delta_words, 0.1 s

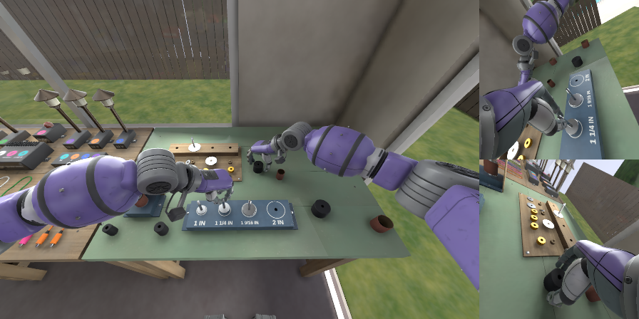R 77 494 415, 0 100 0, -77 0 64, 52, tips 15 13 124, 24 80 126, 6 81 125, -10 40 66. L -51 432 230, 4 100 2, -87 4 -50, 0, tips 16 -38 124, 16 -56 125, 7 -45 64, -10 -42 57. Base. Head 0 48. Camera 529, 0 74 67, 100 0 0

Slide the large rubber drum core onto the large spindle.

R down 1 close 8t500506500i500494500m500494500r500500500 L down 5t500495499i501506498m500500500r500500500 B500500500
